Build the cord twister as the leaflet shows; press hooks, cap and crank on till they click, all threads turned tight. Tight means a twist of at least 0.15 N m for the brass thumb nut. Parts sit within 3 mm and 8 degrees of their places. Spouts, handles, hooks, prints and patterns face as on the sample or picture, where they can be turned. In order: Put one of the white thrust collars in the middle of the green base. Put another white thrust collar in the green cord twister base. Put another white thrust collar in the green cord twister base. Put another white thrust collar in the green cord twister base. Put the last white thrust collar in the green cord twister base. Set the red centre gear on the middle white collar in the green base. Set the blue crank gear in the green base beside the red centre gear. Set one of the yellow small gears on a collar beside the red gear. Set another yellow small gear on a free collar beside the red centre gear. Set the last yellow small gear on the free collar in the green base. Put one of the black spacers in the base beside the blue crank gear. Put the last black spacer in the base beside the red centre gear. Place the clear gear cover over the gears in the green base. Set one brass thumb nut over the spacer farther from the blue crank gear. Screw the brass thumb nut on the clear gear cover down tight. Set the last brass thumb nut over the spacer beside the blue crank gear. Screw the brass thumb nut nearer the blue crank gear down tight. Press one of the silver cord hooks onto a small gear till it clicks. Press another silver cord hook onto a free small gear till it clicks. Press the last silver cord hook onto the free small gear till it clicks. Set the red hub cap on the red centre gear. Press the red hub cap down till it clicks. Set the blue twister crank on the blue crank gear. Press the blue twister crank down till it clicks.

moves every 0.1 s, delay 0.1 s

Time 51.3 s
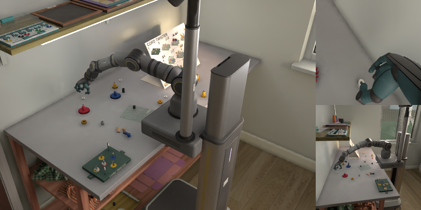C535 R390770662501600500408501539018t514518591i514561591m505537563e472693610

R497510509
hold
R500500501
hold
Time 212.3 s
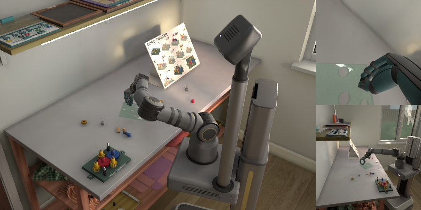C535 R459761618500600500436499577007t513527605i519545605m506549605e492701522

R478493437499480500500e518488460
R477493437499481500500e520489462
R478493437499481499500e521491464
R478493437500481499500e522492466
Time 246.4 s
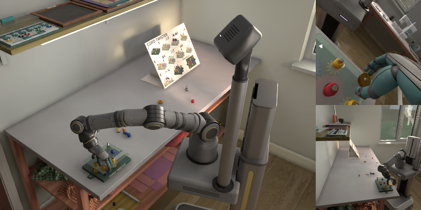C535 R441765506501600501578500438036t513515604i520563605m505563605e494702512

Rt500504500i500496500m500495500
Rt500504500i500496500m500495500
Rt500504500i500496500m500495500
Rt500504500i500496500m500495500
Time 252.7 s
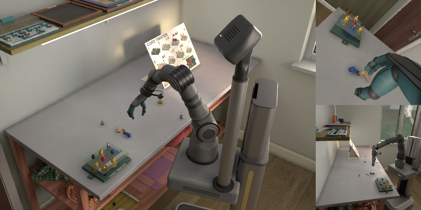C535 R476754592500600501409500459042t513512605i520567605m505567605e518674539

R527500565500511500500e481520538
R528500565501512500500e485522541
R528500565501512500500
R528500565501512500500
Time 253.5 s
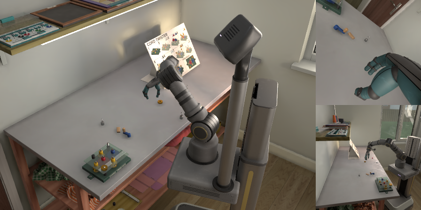C535 R494754636500600500401500484042t513512605i520567605m505567605e513690569

R522526552501509500500
R516536539501507500500
R509538523
R504529510
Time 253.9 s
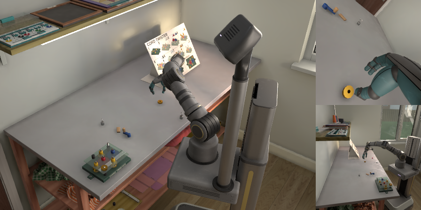C535 R501763652500600500400500494042t513512605i520567605m505567605e517701582

R501517502
R500506500
hold
hold
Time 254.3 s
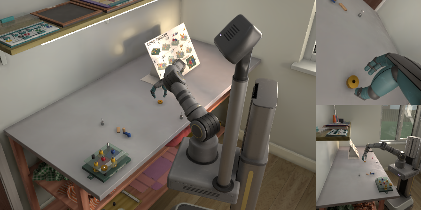C535 R501769654500600501400500494042t513512605i520567605m505567605e517703583

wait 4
R499500499
hold
hold
hold
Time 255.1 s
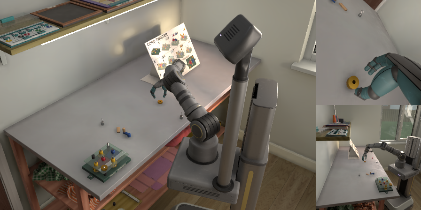C535 R501769653500600501400500494042t513512605i520567605m505567605e517703582

hold
R502504498499500500500
R503510496
R503517495
R502521496499500500500
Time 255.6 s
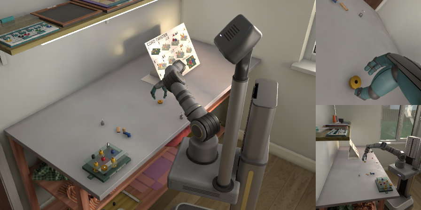C535 R502772652500600500400500495042t513512605i520567605m505567605e517703583

R501519498e497510503
R501515499
hold
hold
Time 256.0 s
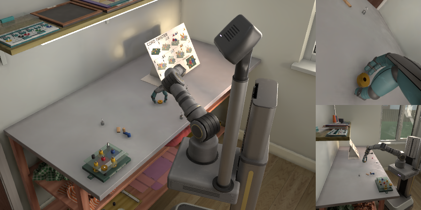C535 R502777652500600500400500494042t513512605i520567605m505567605e516706584

R500501500
hold
R500500500
hold
Rt500505500i500495500m500495500
hold
Rm500495500
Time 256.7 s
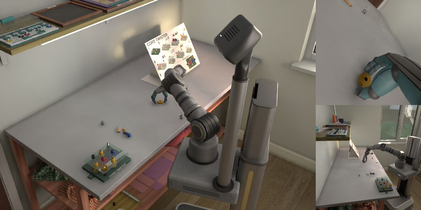C535 R502778652500600500400500494035t513516605i520563605m505563605e516706584

Rt500504500i500496500m500495500
Rt500504500i500496500m500495500
Rt500504500m500495500
Rt500505500i500496500m500495500
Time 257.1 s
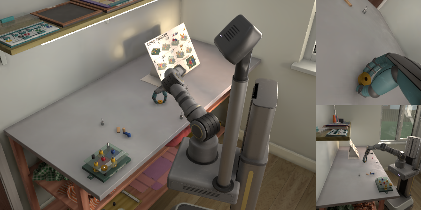C535 R502777652500600500400500494028t513518605i520559605m505558605e516706584

Rt500505500i500496500m500495500
Rt500501500m500499500
Ri500496501
Rt500505499i499500500m500498499
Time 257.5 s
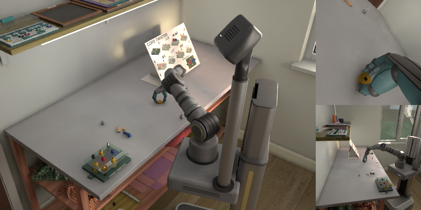C535 R502777652500600500400500494025t513519605i520556605m505556606e516706584

Rt501510498i500499499m500495498
Rt501513497i499498498m500494498
Rt501511497i500496499
hold
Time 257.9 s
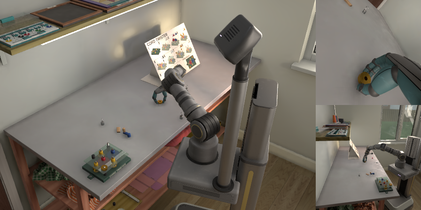C535 R502778652500600500400500494022t513521604i520557605m505556605e516706584

hold
R499496499t500509498
R499489499
R494483490500499500500
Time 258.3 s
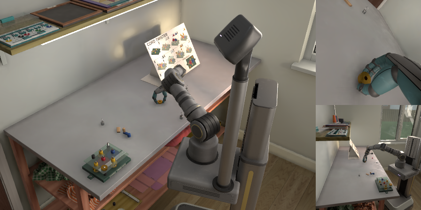C535 R502776652500600500400500495022t513521604i520557605m505556605e516705583

R486479476500497500500
R476480461500494500500
R470483451500493500500e480470461
R467487446500492500500t500511498i499495499m500494498e481472457
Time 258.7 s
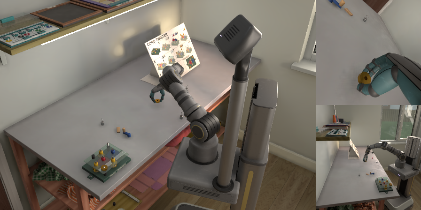C535 R495770639500600500401500489022t513521604i520557605m505556605e512697574

R466490444500492500500e484473456
R466491443499491500500e490474456
R466491443499492500500e494475457
R466492443499492500500e499477457
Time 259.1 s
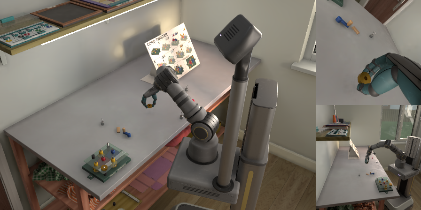C535 R485767622500600500402500480022t513521605i520557605m506556605e508688560

R466491443500492500500e502478458
R466491443500492500500
R466491444499492500500
R466492444499492500500
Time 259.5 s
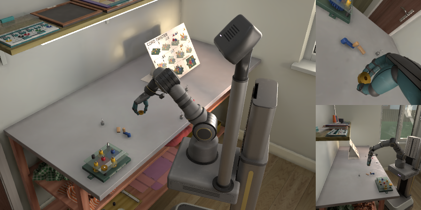C535 R472764601500600500404500470022t513521605i520557605m506556605e509680546

R466492444499491500500e512486468
R466491443500491500500e513488469
R466491444500492500500
R466491444500492500500
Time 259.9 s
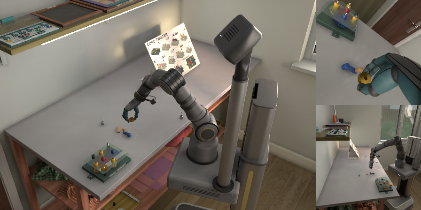C535 R462761584500600500407500462022t513521605i520557605m506556605e514676535

R466491444499492500500
R466491444499492500500
R466491444499492500500e506497481
R466492444500492500500e503500481
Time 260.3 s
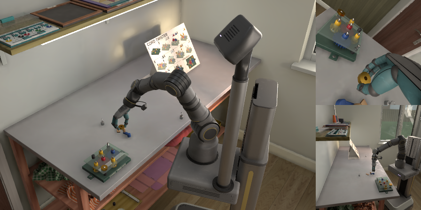C535 R450758562500600500412500453022t513521605i520557605m506556605e518673529

R467494445500492500500e499502481
R471499452500493500500e496504484
R478505464e493506488
R487508478500497501500
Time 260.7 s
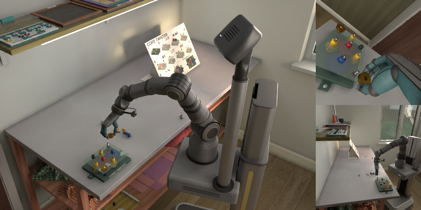C535 R441758548501600500415501447022t513521605i520557605m506556605e517675523

R493506490
hold
hold
R500499501499500500500
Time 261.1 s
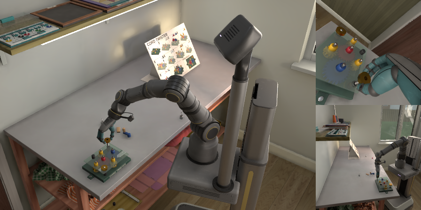C535 R440759545500600500416500445022t513521605i520557605m506556605e516675522

hold
hold
R501503502499500499500
R501506502498500499500
R500508502
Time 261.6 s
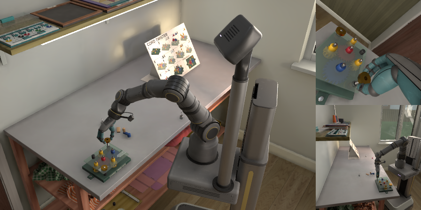C535 R440760545501600499416500446022t513521605i520557605m506556605e515676522

R500509501498500499500
R500509501
R500510501500502500500
R500507501500509500500
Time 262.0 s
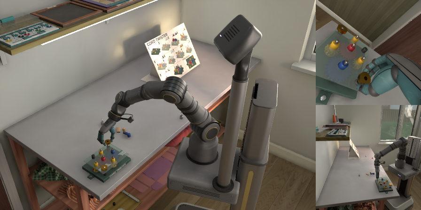C535 R440763545501600497416500446022t513521605i520557605m506556605e513677522

R500503501500520500500
R500500500500536499500e520490486
R501499501501547498500
R500499501501547499500
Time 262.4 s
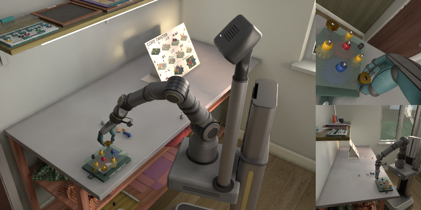C535 R440764545502600497403501476022t512521605i520556605m506556605e518675519

R500499501501539499500
R500499501501524500500
hold
hold
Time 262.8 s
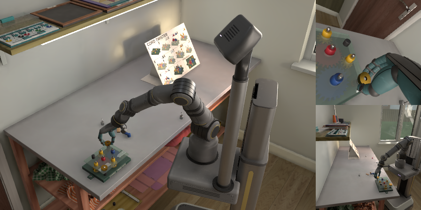C535 R440764545501600498401501511022t512521605i520556605m506556605e522674514

hold
R500499501500500500500
hold
Rt501506499i500497499m500497499
Rt501500500i500499500m500499500
R500500501t500499500i500501500m500501500
Rt500499500i500502500m500502500
Rt500498500i500503500m500503500
Rt500498500i500503500m500503500
Rt500492500i500508500m500508500
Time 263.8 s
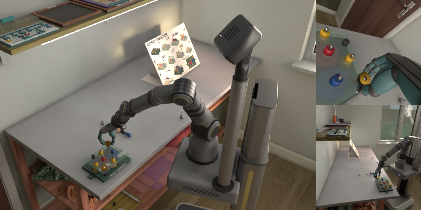C535 R440764545501600498401501512028t513519605i520559605m506558606e522674514

Ri500508500m500509500
hold
hold
hold
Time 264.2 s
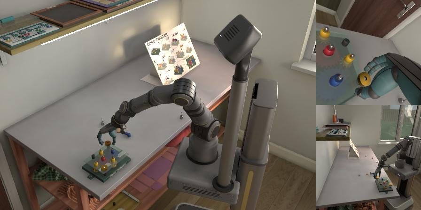C535 R440764545501600498401501512043t513511605i520567605m506567606e522674514

hold
R498499501
R495499501
R491499501501500500500
R490499501502500501500
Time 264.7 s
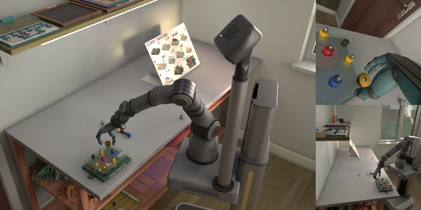C535 R439764545501600498401501512044t513511605i520567605m506568606e521675513

R490498500
R493498497
R493499494t501503499
R491500492e496506490
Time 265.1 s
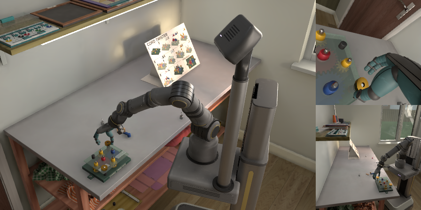C535 R436764545500600500401500512049t512506605i520567605m506568606e520676512

R488500493t501507499
R486499497t501508500
R485499502t500509500
R486500508t498510500
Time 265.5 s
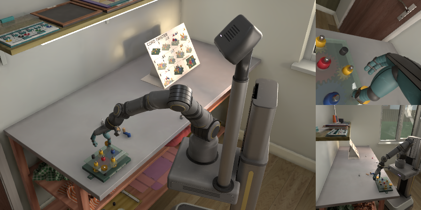C535 R432764542500600500401500512047t516508605i520567605m506568606e518679509

R490500513t496509499
R495500517t494507499
R501500518t492503499
R506500516t492498500
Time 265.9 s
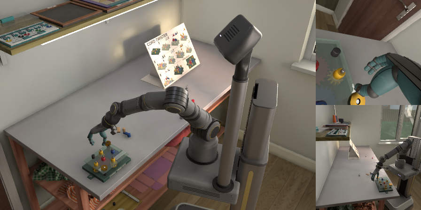C535 R430764547500600500401500512035t515520603i520567605m506568606e515680510

R511500512t492494501
R514500507t495492501
R515501501t497490501
R514501495t500490501
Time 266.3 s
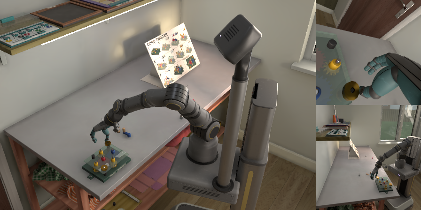C535 R433764549500600500401500512038t508517604i520567605m506568606e516678513

R511501491t502490501
R507500487t505492501
R501500485t507495501
R496500486t507498500
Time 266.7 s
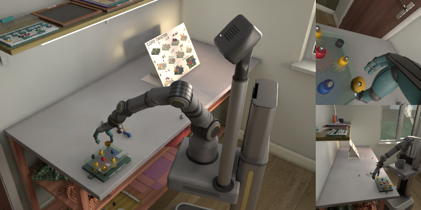C535 R436764546500600500401500512049t508506604i520567605m506568606e520676512

R491500489t507501500
R487500493t506504500e492510489
R485500499t505507500e489511491
R485500505t503508500e488510495
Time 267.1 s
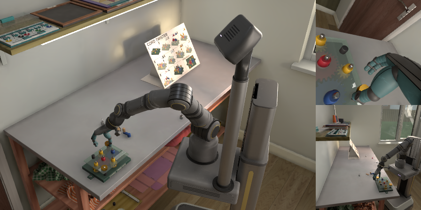C535 R432764542500600500401500512051t517504604i520567605m506568606e518678509

R488500511t500510500
R493500515t497509500
R498500517t494508500
R504500517
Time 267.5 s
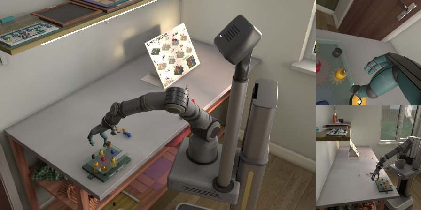C535 R429764545500600499401501512040t522515604i520567605m506568606e515680510

R509501515t491500500
R513500510t490495500
R516501504t491491500
R516501498t494488501
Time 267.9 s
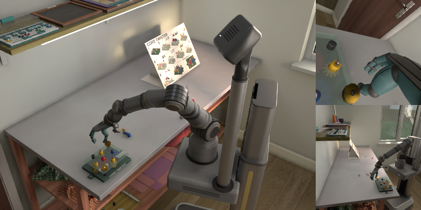C535 R433764549500600500401500512035t508520603i520567605m506568606e516678512

R514501492t498487501
R509500488t502488501
R504501486t505491501
R498501485t507494501
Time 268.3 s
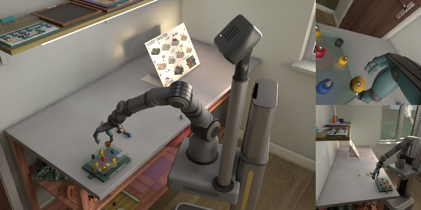C535 R436764546500600500401500512048t506507604i520567605m506568606e519676512

R492501488t508498501
R488500491t507501500
R486500497t507505500
R486500503t505507500
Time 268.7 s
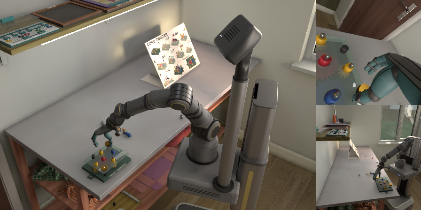C535 R433765542501600500401501512052t515503604i520567605m506568606e518678510

R488500509t502509500
R491500513t499510500
R496500516t496510500
R501500518e495502504
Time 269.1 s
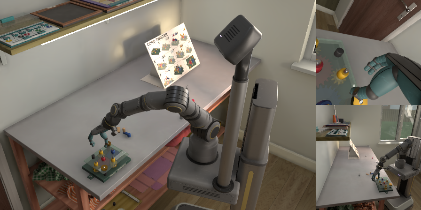C535 R430765544500600499401500512044t522511604i520567605m506568606e515680510

R507501517t490504500e499499505
R512501513t490498501
R515501507t489494501
R517501501t492490501
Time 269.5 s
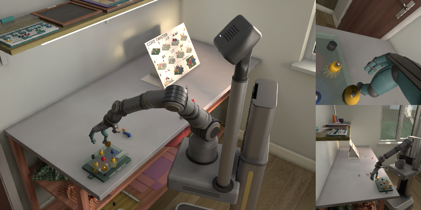C535 R432765549500600500401500512032t512523603i520567605m506568606e515679512

R515501495t495486501
R512500490t499486501
R506500486t504487501
R500500485t506492500
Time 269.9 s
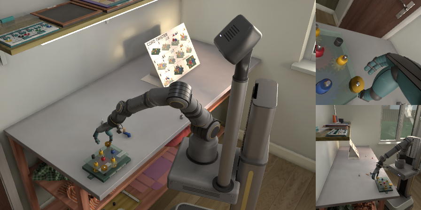C535 R436765547500600500401500512046t505509604i520567605m506568606e519676512

R494501487t508496500
R490500490t508500500
R489500492t507503501
R492500491t505506501
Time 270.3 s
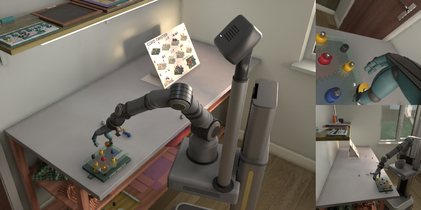C535 R434765542500600500401500512052t513503604i520567605m506568606e519678510

R500501493t503507500
R510500498t501507500
R517500507t499504500
R517499515t498502500
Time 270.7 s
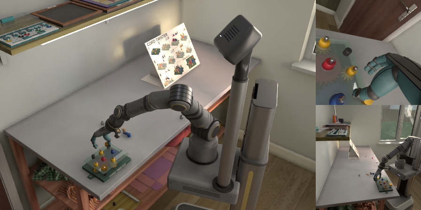C535 R436765542500600500401500512045t515510605i520567605m506568606e520677510

R513500516t498501500e504494508
R507500511
R503500505
hold
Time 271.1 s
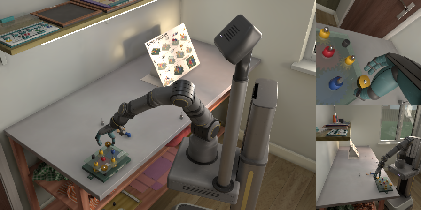C535 R439765545500600500401500512044t513511605i520567605m506568606e521675513

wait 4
R500500501
R500500502
hold
hold
hold
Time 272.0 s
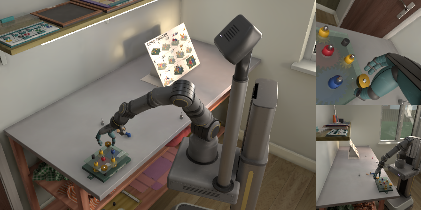C535 R439765545500600500401500512044t513511605i520567605m506568606e521675513

R503500500
R505500500500499500500
R505500500500492500500
R503500500500483500500
R501499501500471500500
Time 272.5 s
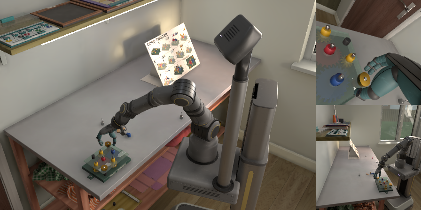C535 R440765545500600500400500508044t513511605i520567605m506568606e522674515

R500499501500461500500
R500499501500455500500
R499500501500453500500e473514514
R500500501499452500500
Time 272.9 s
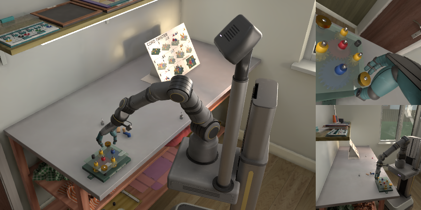C535 R440765545500600501407501465044t513511605i520567605m506568606e516675521

R500500501499452500500
R500500501499452500500
R500500501499453500500e471523513
R501500501499460500500
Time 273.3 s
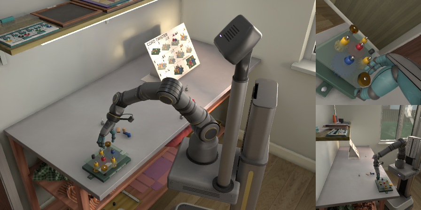C535 R440765545500600500440500420044t513511605i520567605m506568606e506682526

R501500501499469500500
R501500500500481500500
hold
hold
